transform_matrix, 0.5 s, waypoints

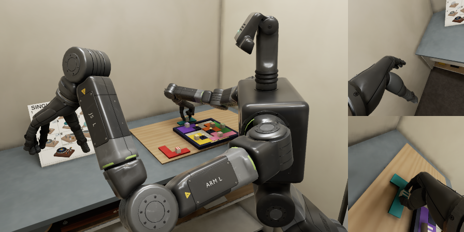R 356 -704 37, 0 0 -100, -78 -63 0, 10, tips 15 28 124, 15 63 125, 7 43 74, -10 40 66, -21 39 59. L 515 312 381, 0 0 -100, -100 0 0, 96, tips 15 12 123, 21 -106 124, 4 -106 125, -13 -107 122, -28 -104 102. Base. Camera 145 824 680, 17 -91 -38, -98 -17 -4
right matrix: 0.629 -0.777 -0.002 0.356 -0.777 -0.629 -0.002 -0.704 0.000 0.003 -1.000 0.037; gripper: 0.010; thumb: 0.015 0.028 0.124; index: 0.015 0.063 0.125; middle: 0.007 0.043 0.074; ring: -0.010 0.040 0.066; little: -0.021 0.039 0.059
left matrix: 0.000 -1.000 -0.004 0.515 -1.000 0.000 0.001 0.312 -0.001 0.004 -1.000 0.381; gripper: 0.096; thumb: 0.015 0.012 0.123; index: 0.021 -0.106 0.124; middle: 0.004 -0.106 0.125; ring: -0.013 -0.107 0.122; little: -0.028 -0.104 0.102
base: 0.000 0.000 0.000

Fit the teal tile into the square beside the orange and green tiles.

right matrix: 0.629 -0.777 -0.002 0.355 -0.777 -0.629 -0.001 -0.702 0.000 0.003 -1.000 0.038; gripper: 0.000; thumb: 0.016 0.042 0.120; index: 0.018 0.049 0.121; middle: 0.007 0.043 0.069; ring: -0.010 0.040 0.060; little: -0.020 0.041 0.055
left matrix: 0.000 -1.000 -0.005 0.515 -1.000 0.000 0.001 0.312 -0.001 0.005 -1.000 0.381
